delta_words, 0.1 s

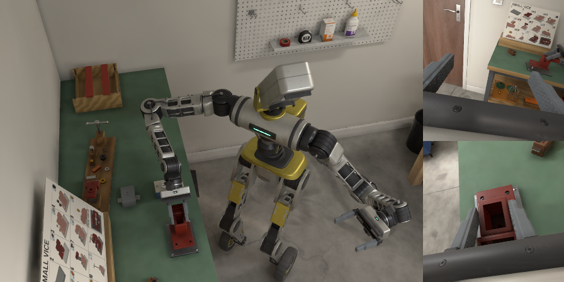R -117 1393 947, 18 63 -75, -97 1 -23, 44. L 457 1246 793, -93 7 -37, -37 4 93, 110. Base. Camera 1497, 0 71 70, 100 0 0

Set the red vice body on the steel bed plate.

R right 1 away 1 tipaway 0 close 10 L right 0 B500500500
